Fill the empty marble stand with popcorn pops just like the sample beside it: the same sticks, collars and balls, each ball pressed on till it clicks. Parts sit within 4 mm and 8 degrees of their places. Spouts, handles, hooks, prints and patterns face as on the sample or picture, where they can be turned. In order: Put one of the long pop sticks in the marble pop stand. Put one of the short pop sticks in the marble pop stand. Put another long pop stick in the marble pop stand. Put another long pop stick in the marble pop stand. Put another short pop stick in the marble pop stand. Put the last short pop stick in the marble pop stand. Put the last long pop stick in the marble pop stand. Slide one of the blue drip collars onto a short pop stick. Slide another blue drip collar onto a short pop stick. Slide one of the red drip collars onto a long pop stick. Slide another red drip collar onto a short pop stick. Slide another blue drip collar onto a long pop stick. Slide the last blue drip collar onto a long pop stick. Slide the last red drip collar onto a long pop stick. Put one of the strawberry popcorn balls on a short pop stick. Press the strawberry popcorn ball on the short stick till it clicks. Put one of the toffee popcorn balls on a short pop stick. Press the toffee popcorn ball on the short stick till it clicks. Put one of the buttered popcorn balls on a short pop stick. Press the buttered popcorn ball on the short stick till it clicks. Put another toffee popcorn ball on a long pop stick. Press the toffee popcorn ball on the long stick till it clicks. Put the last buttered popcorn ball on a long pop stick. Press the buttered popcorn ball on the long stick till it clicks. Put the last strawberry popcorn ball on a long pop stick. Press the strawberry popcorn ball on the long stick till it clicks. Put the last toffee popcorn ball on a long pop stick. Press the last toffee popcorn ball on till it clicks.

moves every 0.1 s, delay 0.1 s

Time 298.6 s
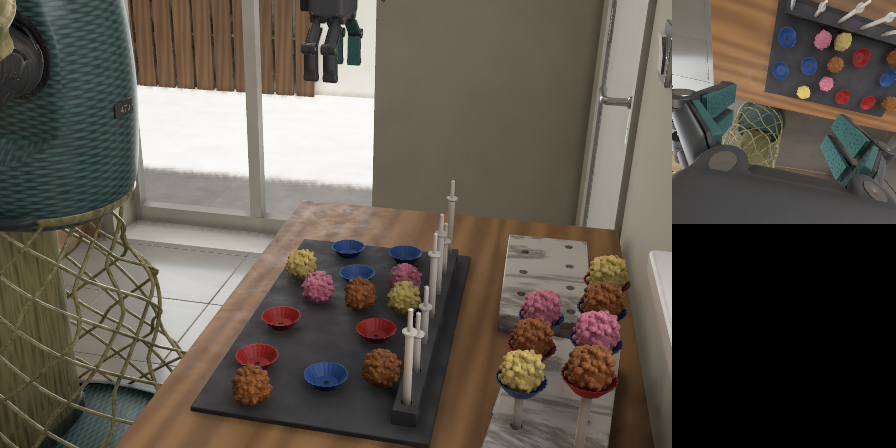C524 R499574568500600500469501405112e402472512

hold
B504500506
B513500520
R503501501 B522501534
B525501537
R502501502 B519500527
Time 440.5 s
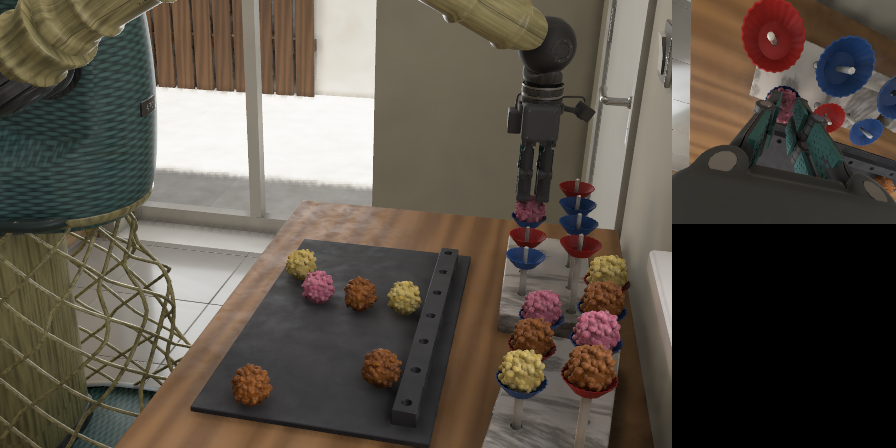C524 R580620561501600501481501402018e475512531

R499496499
R496491499
R487487494
R476488488e481482483
R466495482500501500500e475480477
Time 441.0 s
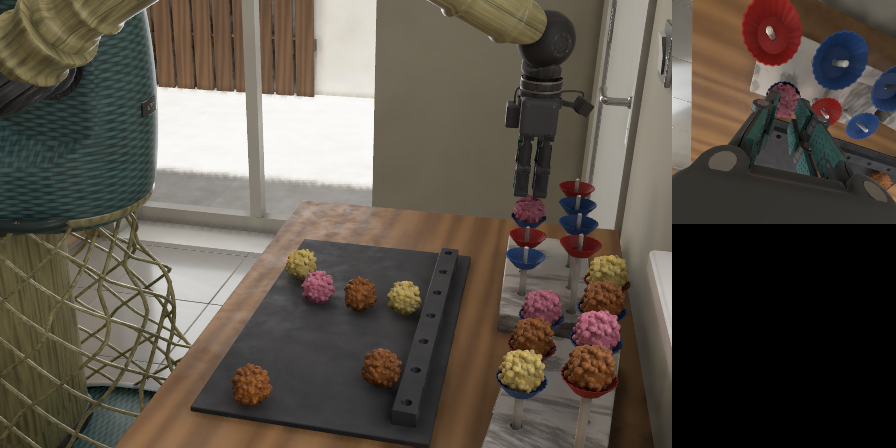C524 R578617560500600501481501402023e472508529

R459502478500501500536e473480475
R457507478500501500500e472483475
R457510478e473485476
R457511478500501501500e474487478
R457511477e474488479
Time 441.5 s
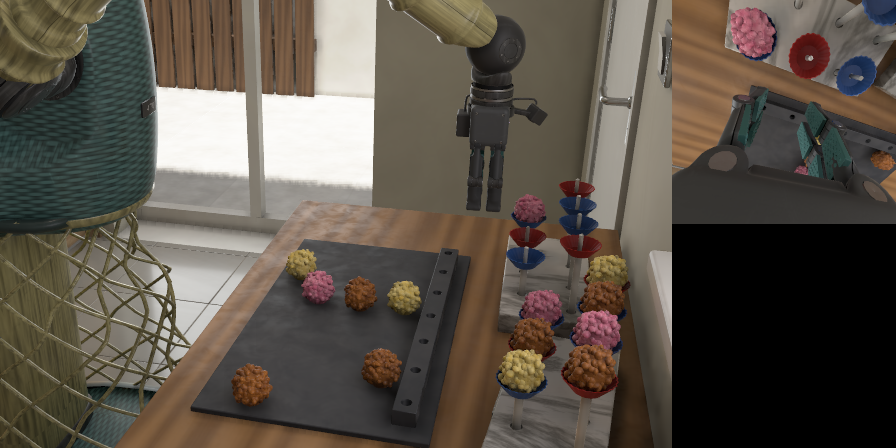C524 R556618548501600501480501402059e457498516

R456512478500501501500e474490480
R457512478e474491480
R458511478500501501500e474492481
R458511478500502501500e474492482
R457512478e475493483
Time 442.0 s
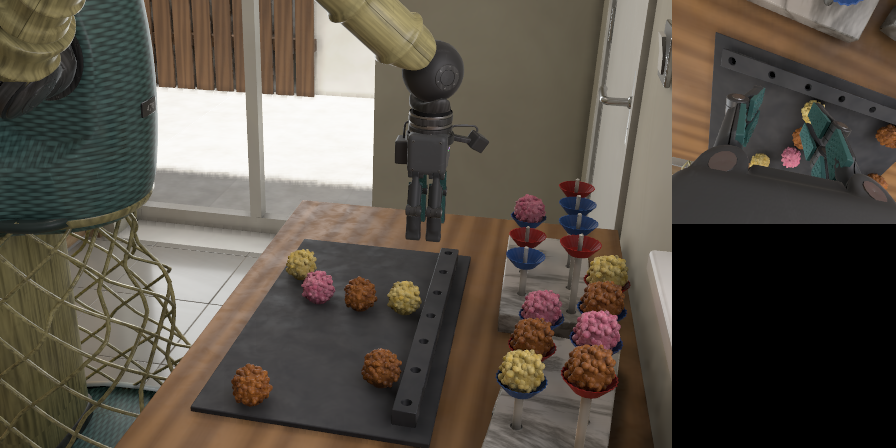C524 R532625536501600501478502402059e443492504

R459513479499501500500e476494484
R465514482
R472515486
R483513492500500501500
R492509496
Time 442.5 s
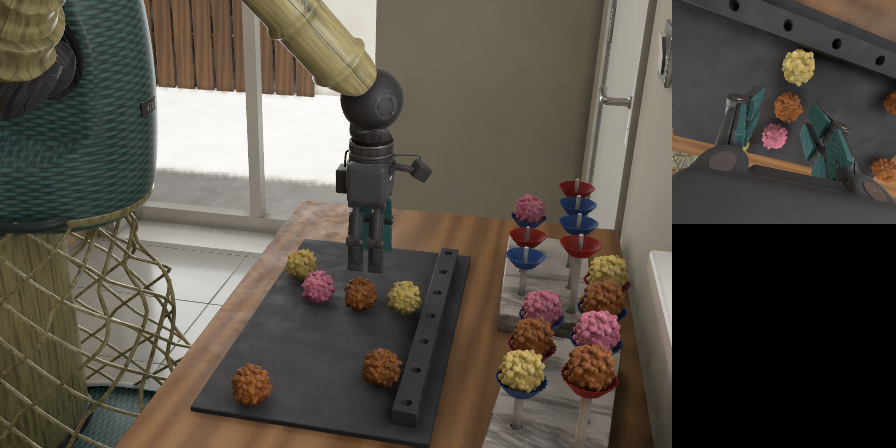C524 R512633525501600501476501403059e431490497

R497505499
hold
hold
hold
R501506500
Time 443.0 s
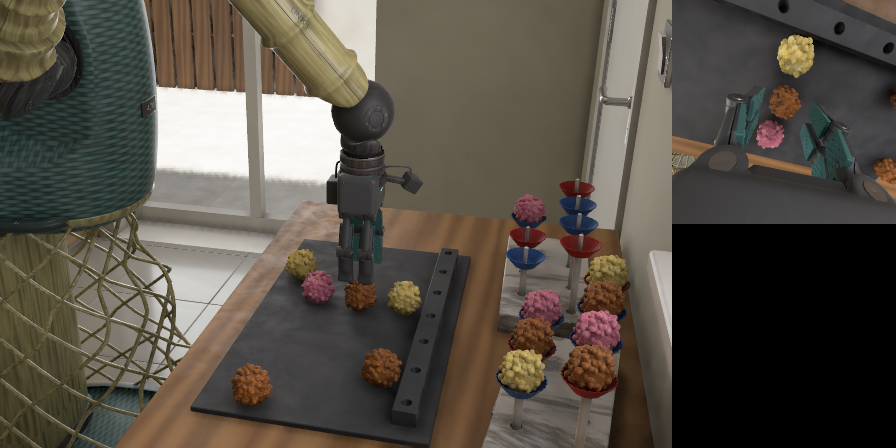C524 R509635524501600501476501403059e431490496

R501513499
R501519500
R501520500e513510500
R500517500e511510499
R500513500
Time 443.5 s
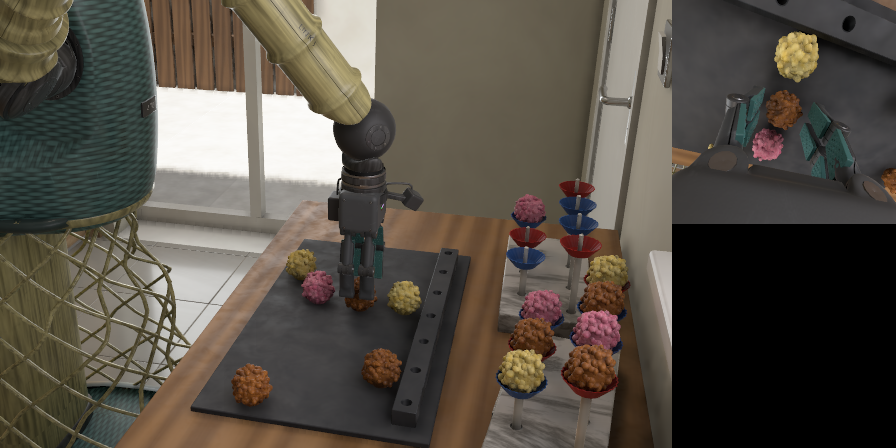C524 R510643524500600501476501403059e436494497

R499507501
R500503501
hold
hold
R500499501500500500487
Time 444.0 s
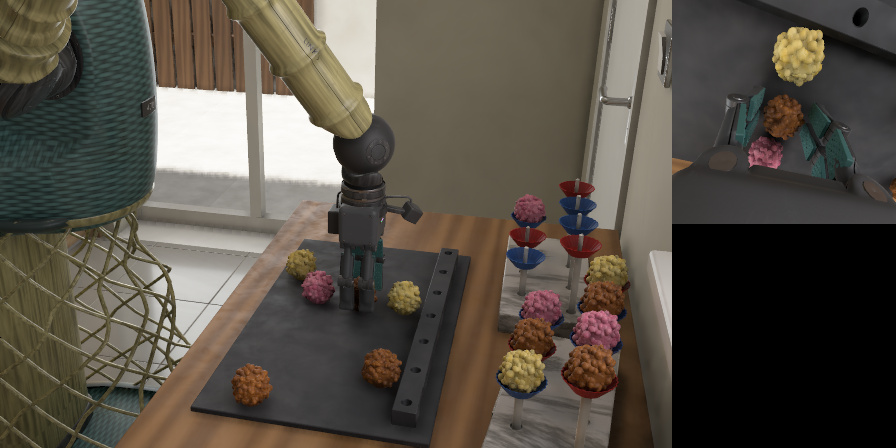C524 R510647523501600501476501403059e439496497

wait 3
R500500500
R500500500500500500495
hold
hold
R500495500
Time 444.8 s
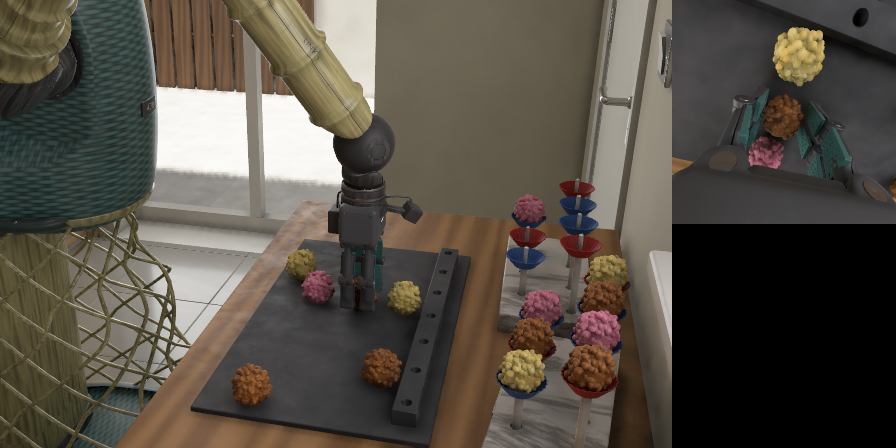C524 R510647524501600501476501403050e439496497

R500488500
R500477501
R501467501e480488497
R503458501e475486496
R505453501e475484498
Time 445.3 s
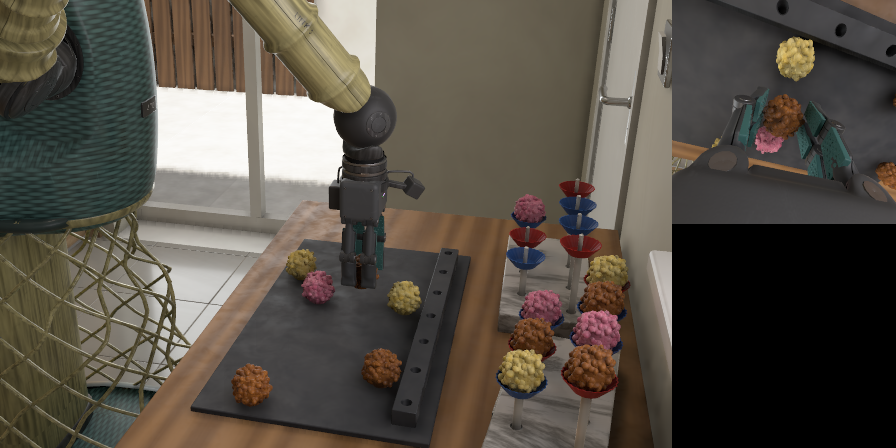C524 R510635524501600501476501403050e433491496

R509451503e479485500
R513451505e483487502
R518454505e490490505
R524457507e498493508
R532464509e510497512
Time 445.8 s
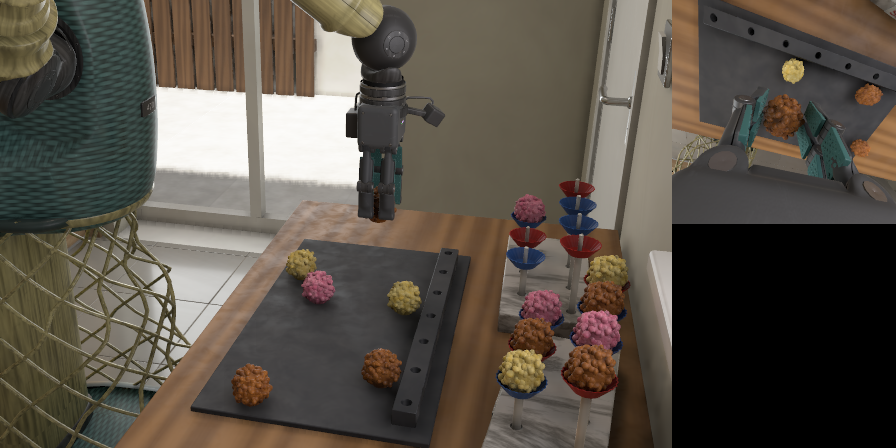C524 R517608526501600501476501403050e422483497

R539472511e520500515
R545483513e530506516
R548494514e536511517
R548503514e540515518
R548509513e540518518
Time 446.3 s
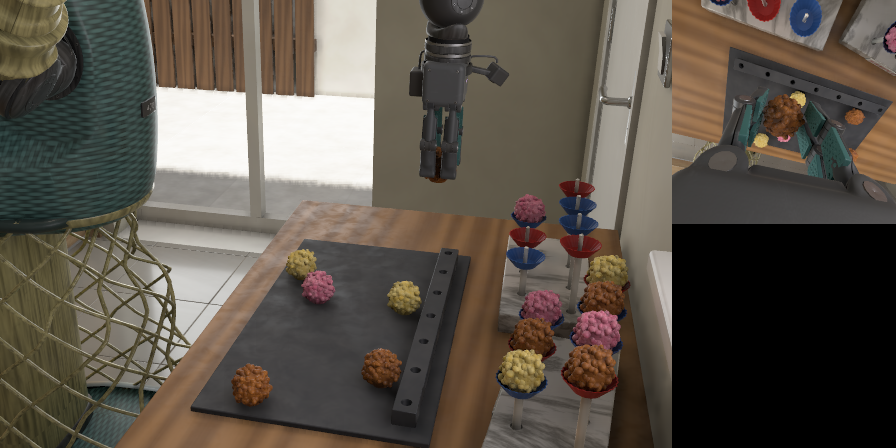C524 R540598532500600501476501403050e434485505

R548511513e540521519
R548512513e540523520
R548513513e539525520
R546514513e537527520
R540516512e532526519
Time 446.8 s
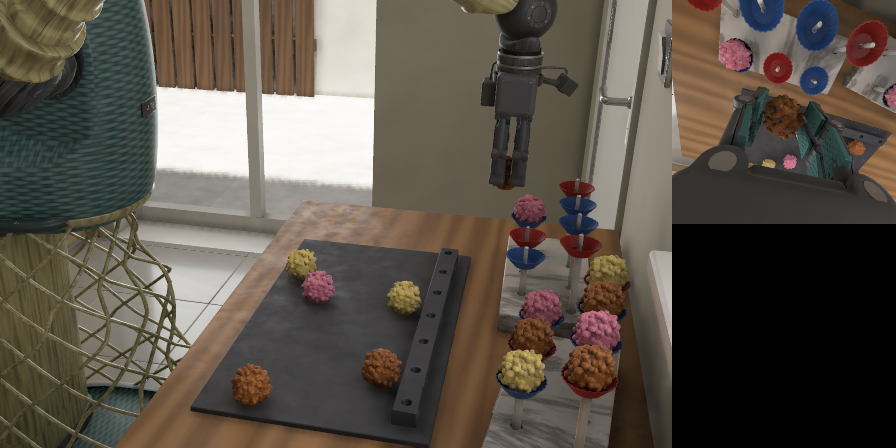C524 R567604539500600501476501403050e457497516

R531516509e526523515
R520513505e517516509
R510510502e509509504
R503506501
hold
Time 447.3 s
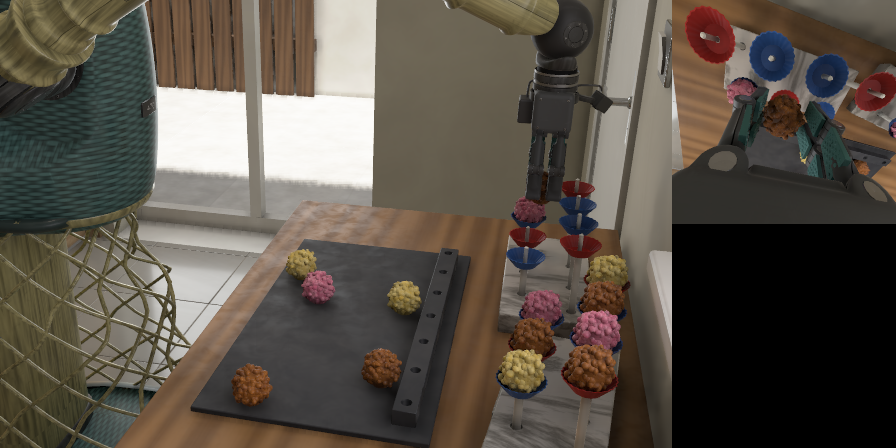C524 R579611543500600501476501403050e469508523

hold
hold
R495505499
R491511499
R491515499
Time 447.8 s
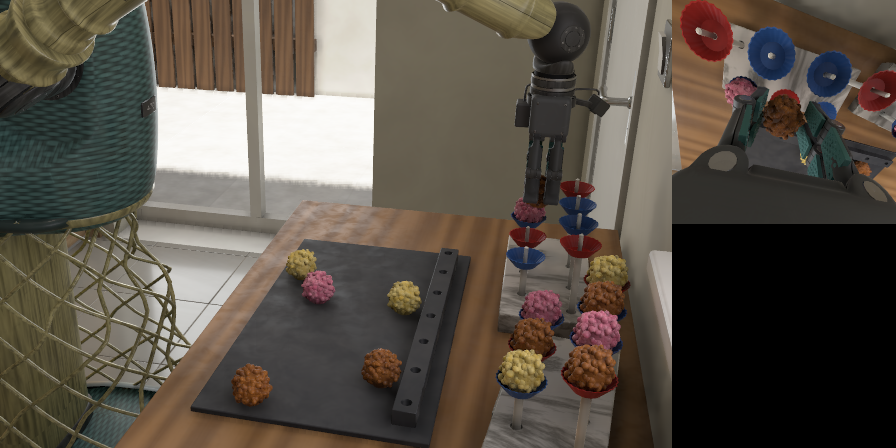C524 R578613543501600501476501403050e469508522

R492517499
R495517500
R498515500
R500514500
R500514501
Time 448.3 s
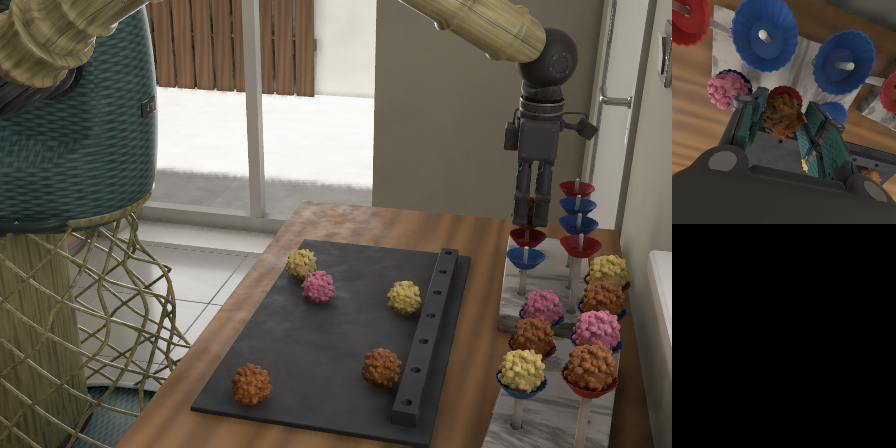C524 R575621542501600501476501403050e469509521

R500512501e503507498
R500508500e502506497
R500504500
R499501501500500500510
R499500501500500500507
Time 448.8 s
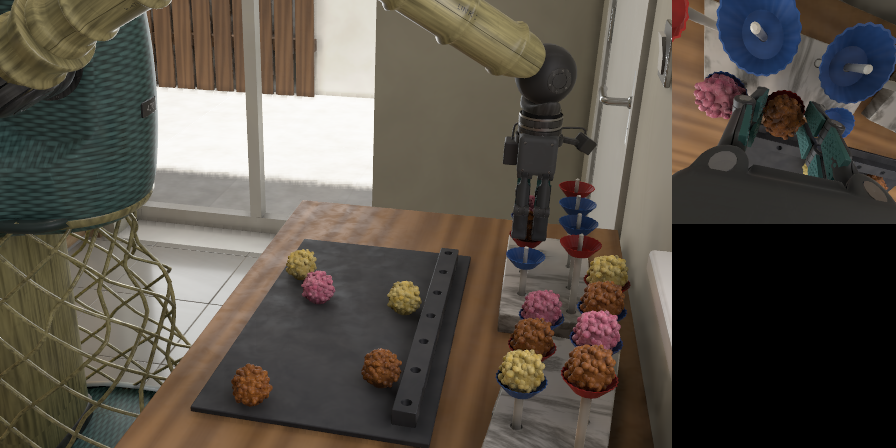C524 R575627542501600501476501403050e471513521

hold
hold
R500499500
R500492500
R500485500
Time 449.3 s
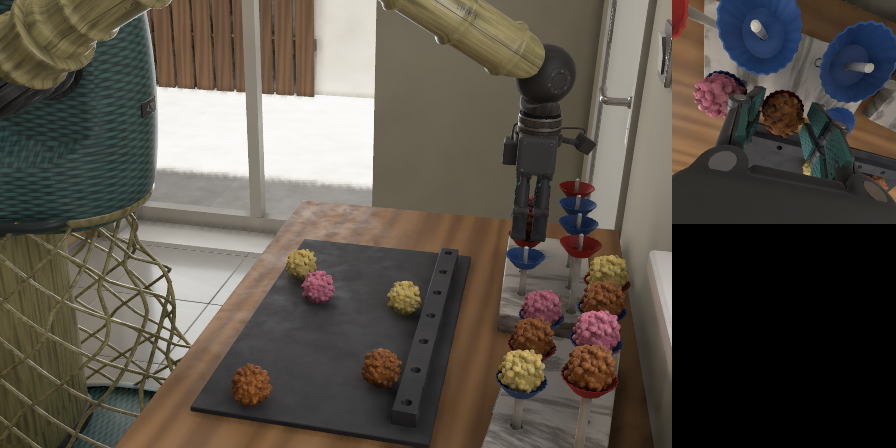C524 R575626542501600501476501403057e471512521

R500480501
R499481501
R500488501
R500496500
hold
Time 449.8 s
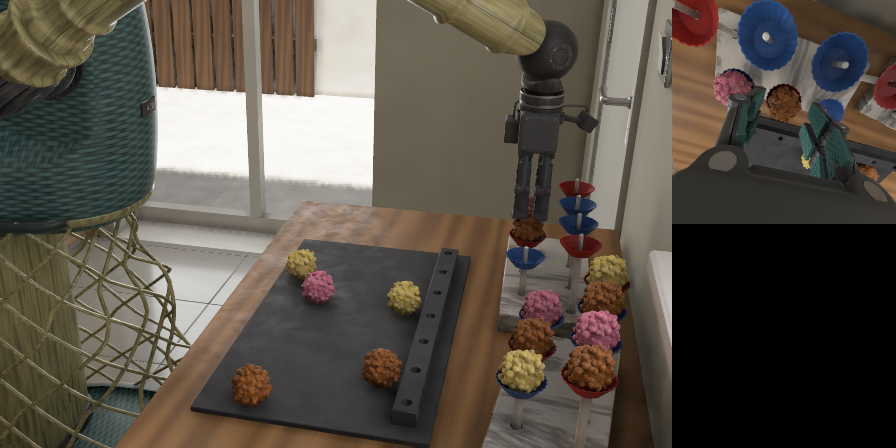C524 R575618542501600501476501403057e468508521

R500500500500500500461
hold
hold
hold
hold
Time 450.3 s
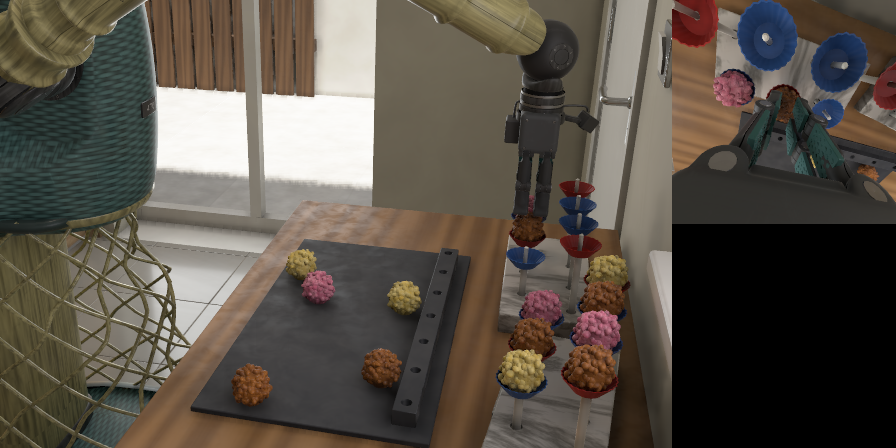C524 R575618542501600501476501403017e468508521

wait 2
R500502500
R500504500
R500506500
R499507501
R499508501
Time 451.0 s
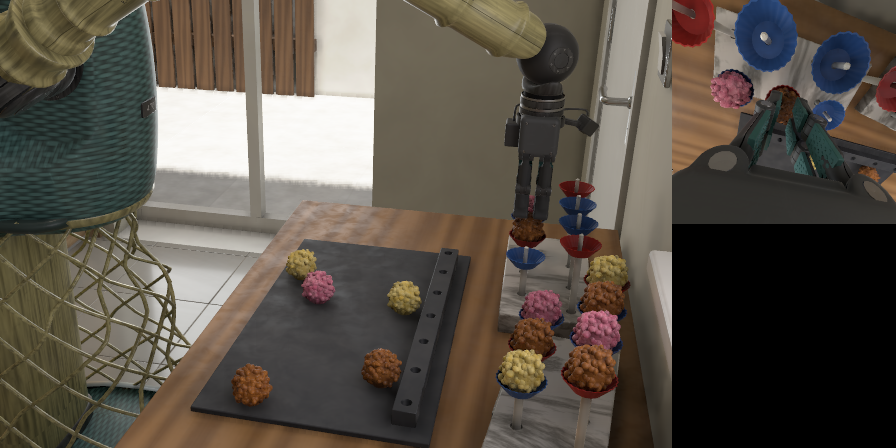C524 R575619542501600501476501403018e469509521

R500511500
hold
R500511499
hold
hold
R500505500499500501505
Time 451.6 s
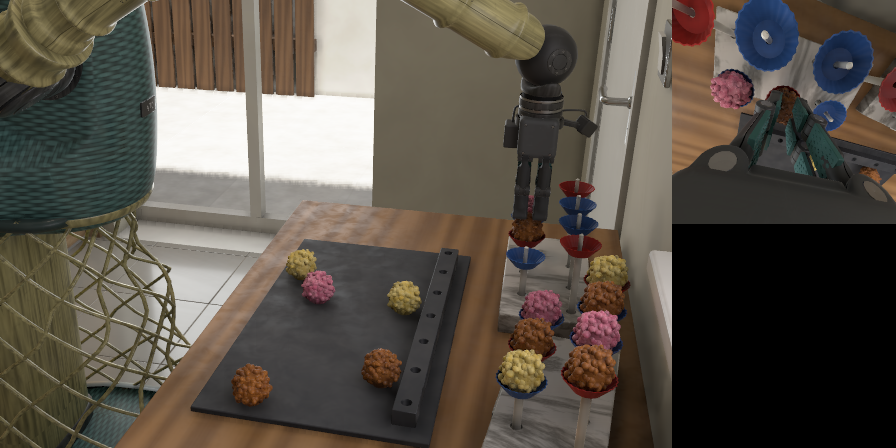C524 R575620542501600501476502403018e469509521

R500500500e499500498
R498495500500500500500e497498496
R493491500
R480490502
R467493503
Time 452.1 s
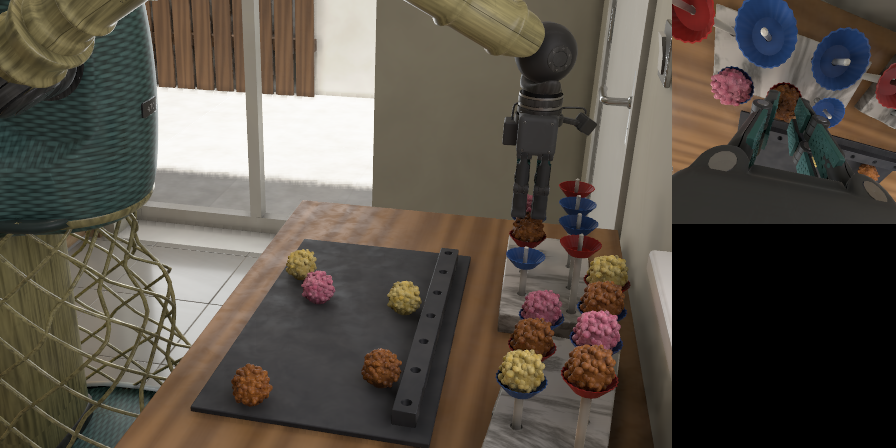C524 R574618542500600501476501403023e467508520

R455500503
R449505504500500500536e472476487
R447508504e473479487
R447509504e474480489
R447510505e475481492
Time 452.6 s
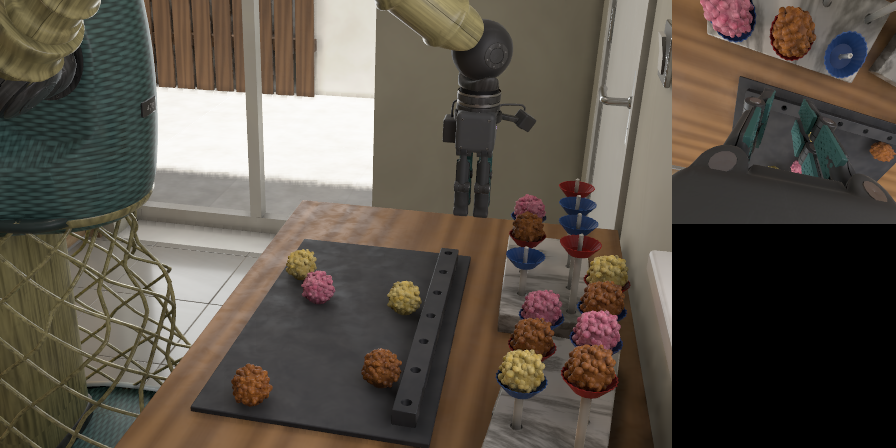C524 R550619544501600501476501403046e453494515

R447510505e476483494
R447510504e477483496
R448509504e478484498
R448509504e478484499
R447510504e479485501
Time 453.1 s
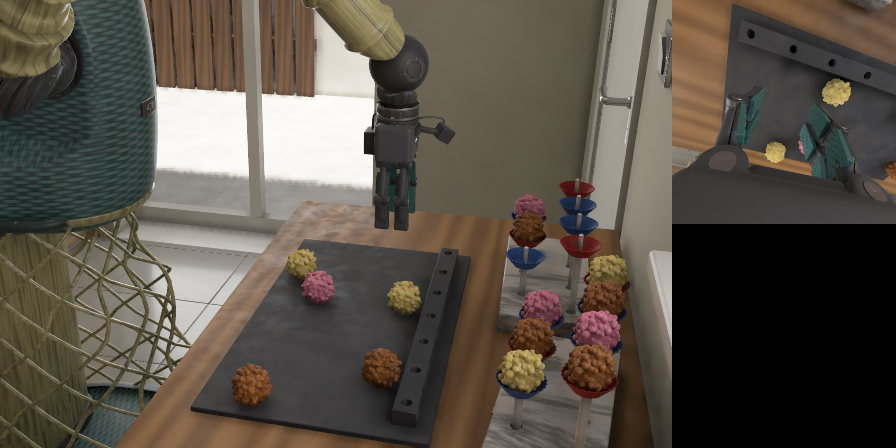C524 R521624546501600501476501403059e440484512

R448510504e481485503
R449511504e484486505
R455512504
R463513503
R476513502
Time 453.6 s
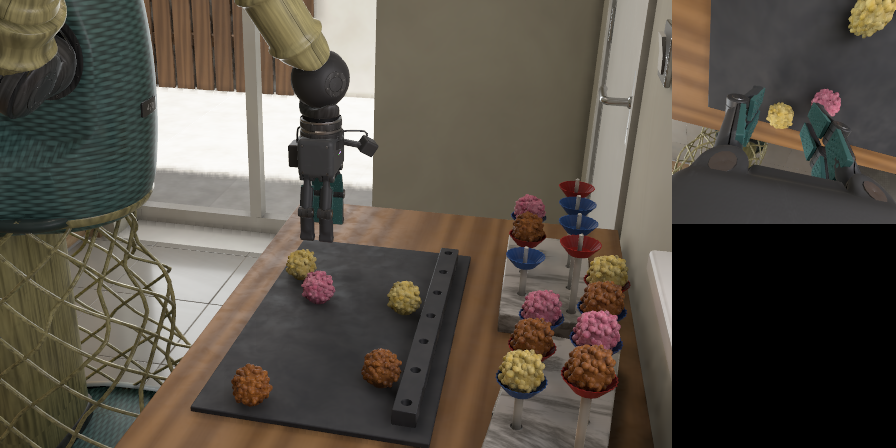C524 R493631548501600501476501403059e430475515

R488510501500500501500
R496506501
hold
hold
hold
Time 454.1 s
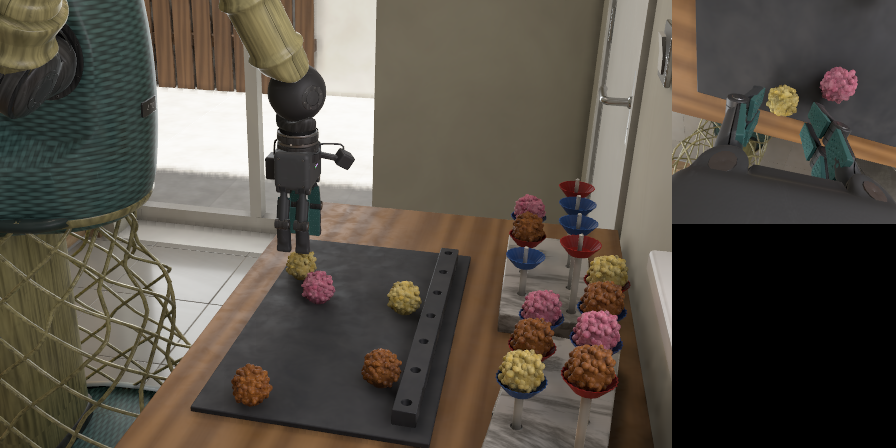C524 R486635549501600501476501403059e431474518

R501506500
R501513501
R501518501e518509505
R501520501
R501517501
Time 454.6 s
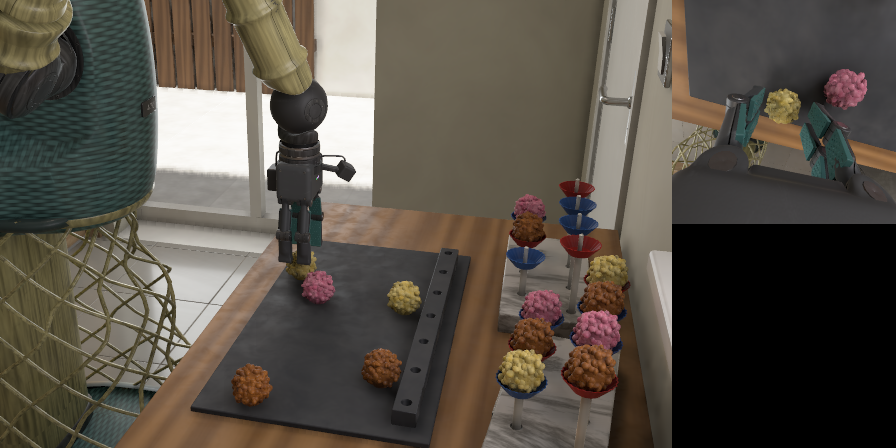C524 R486641549500600501476501403059e436477520

R500512501
R500506501
R499502500
hold
R500500500
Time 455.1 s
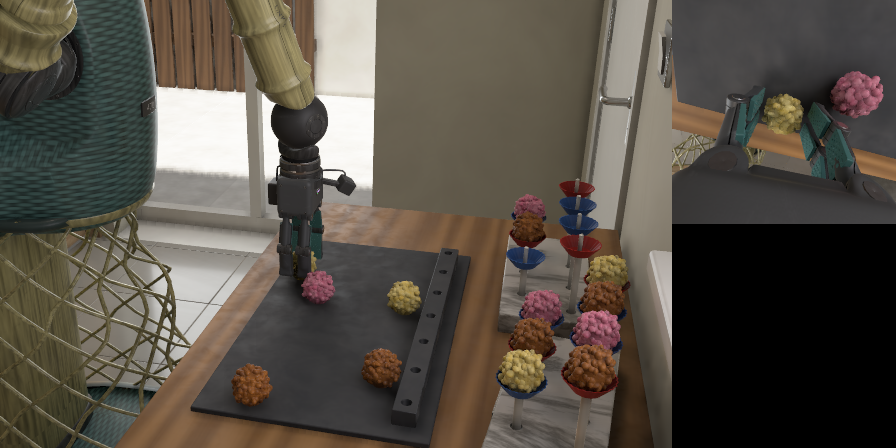C524 R486646549500600501476501403059e442479523

R500500500500500500487
hold
hold
hold
hold
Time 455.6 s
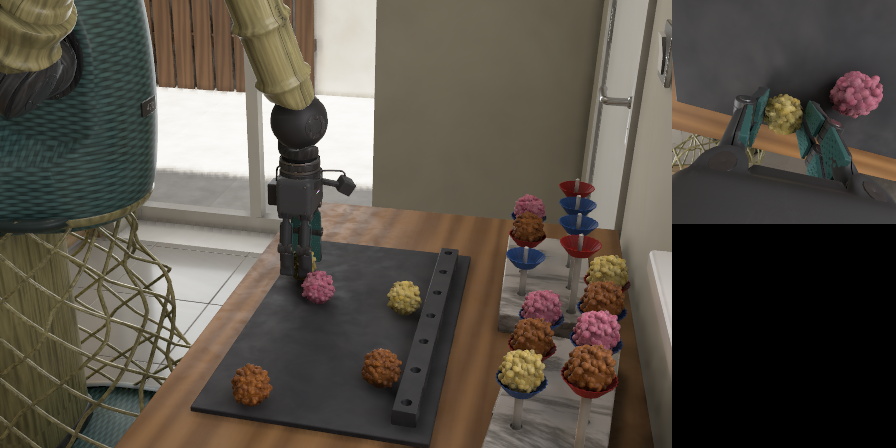C524 R486646549500600501476501403048e442479523

hold
R500494501
R502487500
R507477498
R514470496e474495478
R526467493e477500475
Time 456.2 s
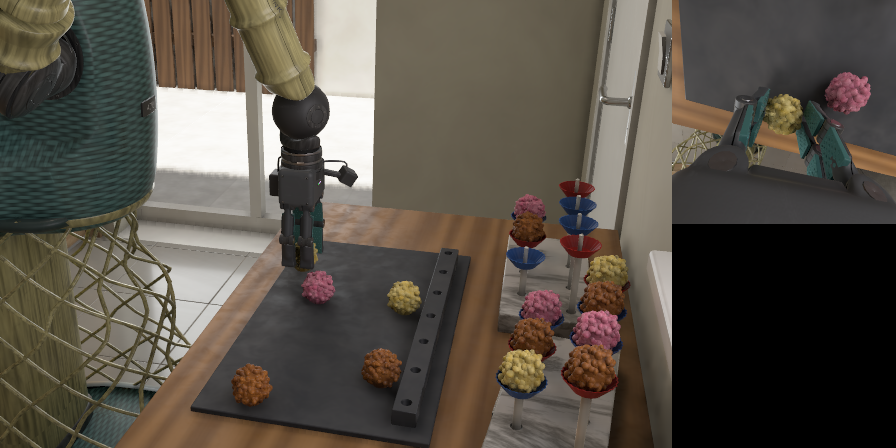C524 R488641549501600501476501403048e437477520

R537469490e486505478
R544474488e496509483
R547479488e505512487
R549482487e511513491
R549485486e515514494
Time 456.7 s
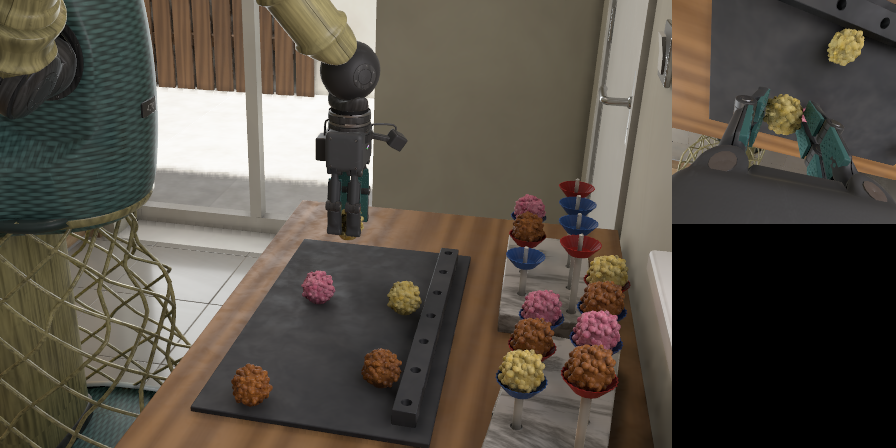C524 R508625543500600501476501403048e431480509

R549487487e518515496
R550487487e520516498
R550488486e521516501
R550488487e522517503
R549487487e523518504
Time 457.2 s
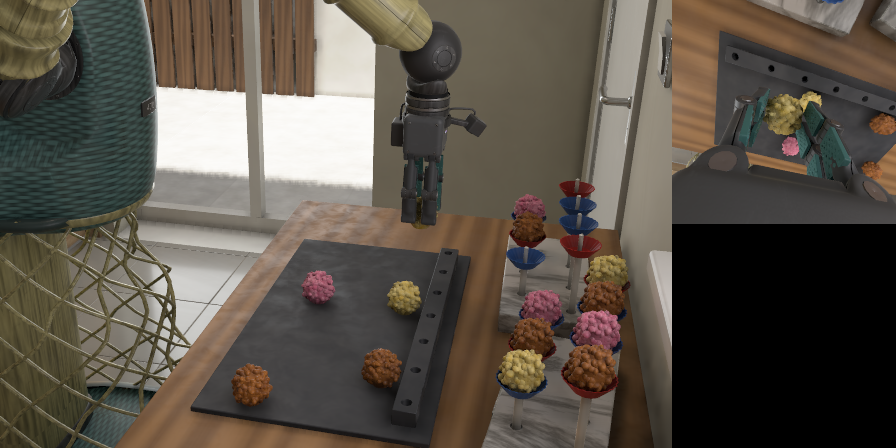C524 R535617535500600501476501403048e442489507

R550487487e524519505
R550488486e526520507
R549490487e526521509
R544493488e525522509
R537497490e522520509
